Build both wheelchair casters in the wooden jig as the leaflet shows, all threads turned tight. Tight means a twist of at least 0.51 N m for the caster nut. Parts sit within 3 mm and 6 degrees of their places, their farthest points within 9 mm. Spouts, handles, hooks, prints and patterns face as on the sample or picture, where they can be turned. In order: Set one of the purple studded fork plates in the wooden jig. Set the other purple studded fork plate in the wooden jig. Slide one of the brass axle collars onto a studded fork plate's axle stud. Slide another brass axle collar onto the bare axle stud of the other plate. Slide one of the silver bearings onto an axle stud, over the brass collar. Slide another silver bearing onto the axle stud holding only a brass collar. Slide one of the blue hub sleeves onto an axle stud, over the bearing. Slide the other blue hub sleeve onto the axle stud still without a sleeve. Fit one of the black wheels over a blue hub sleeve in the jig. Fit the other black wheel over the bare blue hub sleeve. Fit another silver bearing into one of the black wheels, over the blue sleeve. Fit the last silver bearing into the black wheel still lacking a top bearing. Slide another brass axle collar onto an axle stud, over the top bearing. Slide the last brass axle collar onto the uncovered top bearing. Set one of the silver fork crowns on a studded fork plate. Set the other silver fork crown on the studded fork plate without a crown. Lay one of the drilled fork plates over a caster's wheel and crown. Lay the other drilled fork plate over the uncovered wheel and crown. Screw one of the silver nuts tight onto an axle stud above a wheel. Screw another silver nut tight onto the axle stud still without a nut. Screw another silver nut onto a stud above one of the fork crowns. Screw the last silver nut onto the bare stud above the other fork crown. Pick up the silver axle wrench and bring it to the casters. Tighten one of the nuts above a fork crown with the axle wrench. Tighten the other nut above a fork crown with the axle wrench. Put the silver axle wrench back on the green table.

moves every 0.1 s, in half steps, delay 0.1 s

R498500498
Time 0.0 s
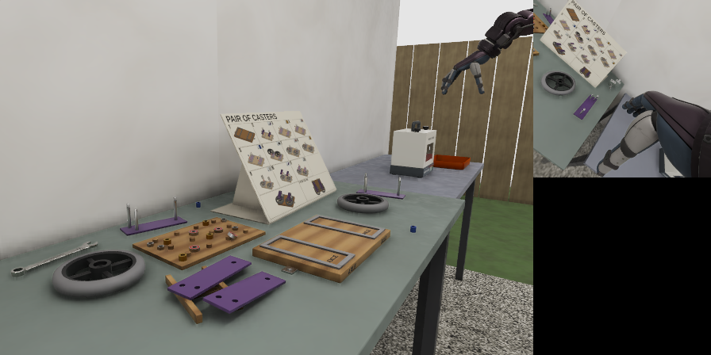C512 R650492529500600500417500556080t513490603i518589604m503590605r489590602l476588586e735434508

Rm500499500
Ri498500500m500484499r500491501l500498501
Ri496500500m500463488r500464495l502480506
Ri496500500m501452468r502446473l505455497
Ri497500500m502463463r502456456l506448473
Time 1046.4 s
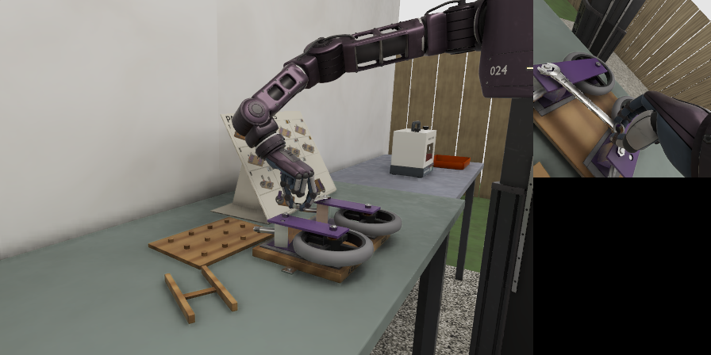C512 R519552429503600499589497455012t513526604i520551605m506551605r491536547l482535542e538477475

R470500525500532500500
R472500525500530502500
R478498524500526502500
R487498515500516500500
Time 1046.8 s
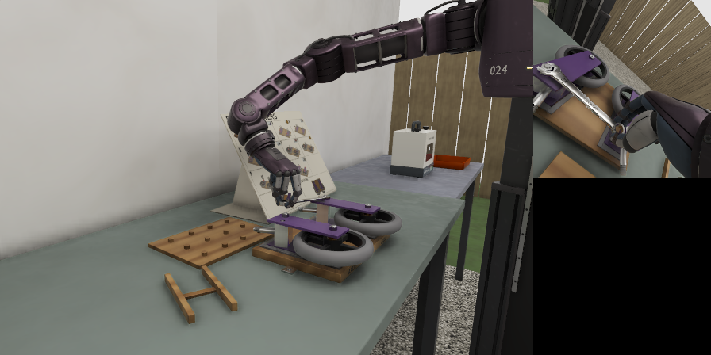C512 R513552434503600498577497436012t513526604i520551605m506551605r491536547l482535542e539476479

hold
hold
hold
hold
hold
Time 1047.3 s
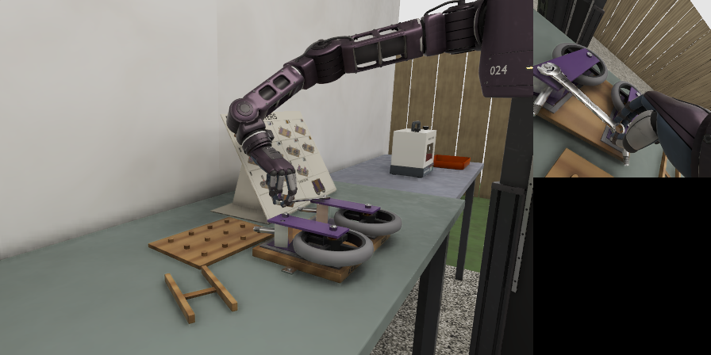C512 R512552436503600498574497433012t513526604i520551605m506551605r491536547l482535542e539477481

R497498508500508500500
R489498517500518502500t503517494i499491497m499491496
R484498524500524502500
R484498528500526500500
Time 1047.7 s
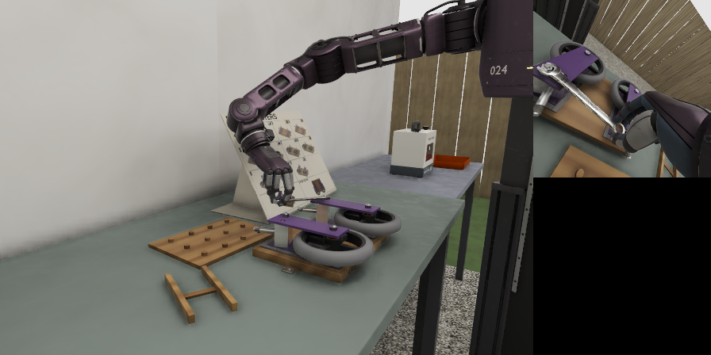C512 R510552438502600498568497427012t513526604i520551605m506551605r491536547l482535542e540477483

R485498529500526500500
R485498531500528500500
R487498533500528500500
R489500533500528500500
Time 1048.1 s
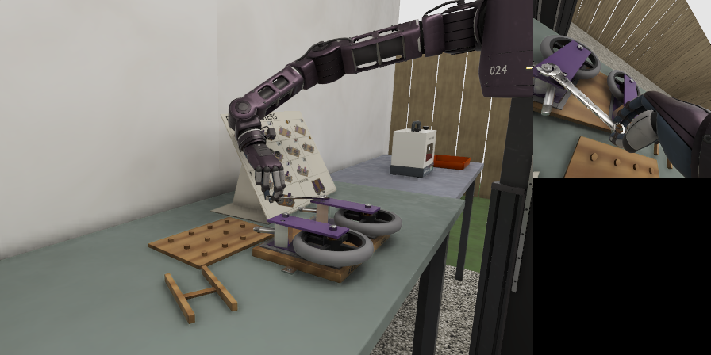C512 R506552444502600497553497415012t513526604i521551605m506551605r491536547l482535542e541477488

R491500531500526500500
R495498529502522500500
R498498518502514502500
hold
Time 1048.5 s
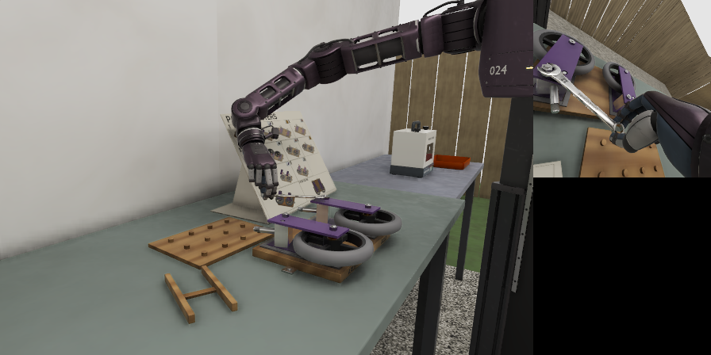C512 R504552450502600498538497408012t513526604i521551605m506551605r491536547l482535542e543476494

R504498502500502500500
hold
hold
R501500510500506500500
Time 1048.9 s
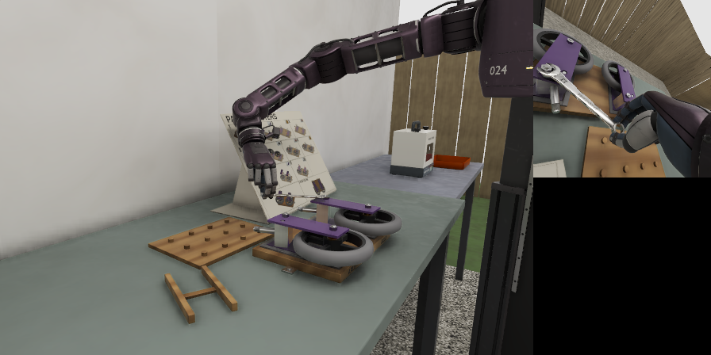C512 R504552450502600497536497407012t513526604i521551605m506551605r491536547l482535542e544476496

R500500520500514500500
R498498526500520500500
R499498528500522500500
R502498518500514500500
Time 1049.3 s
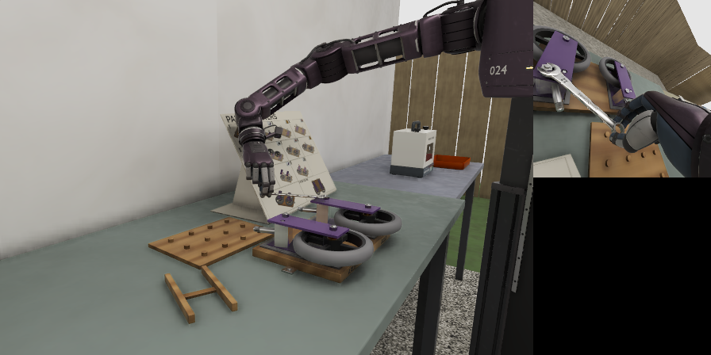C512 R503552454501600497526497404012t513526604i521551605m506551605r491536547l482535542e545476499

R503500508
hold
hold
hold
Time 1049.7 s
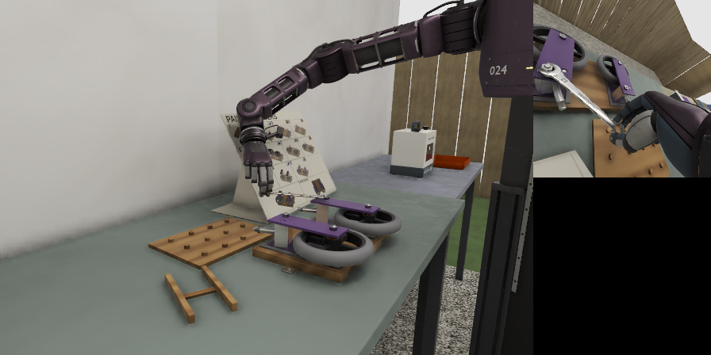C512 R502552456501600497522497403012t513526604i521551605m506551605r491536547l482535542e546476501

R506498497
R506498495500496502500
R505498493500494502500
R505498491502494500500
R503498492504496500500
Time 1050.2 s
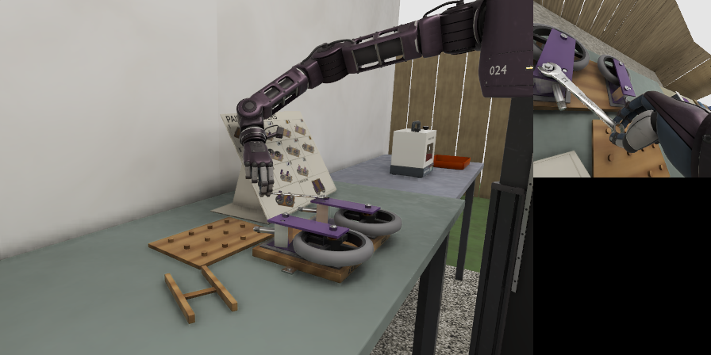C512 R502552455501600497524497403012t513526604i521551605m506551605r491536547l482535542e546476501

R501498492504496502500
R499498492498496500500
R497498494492496499500
R495498494496498498500
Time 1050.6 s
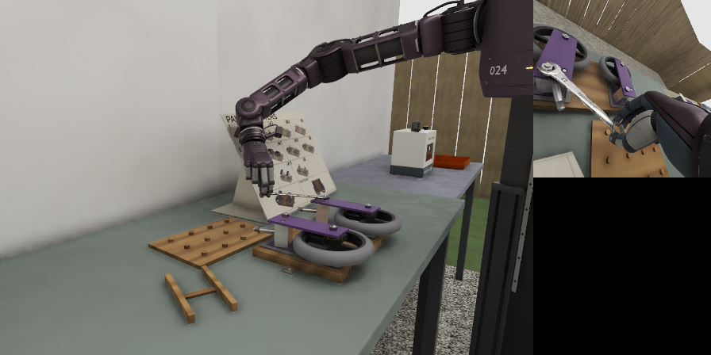C512 R502552454501600498527498404012t514526604i521551605m506551605r491536547l482535542e545476499

R495498494502500500500e499510494
R497498494504500502500
hold
hold
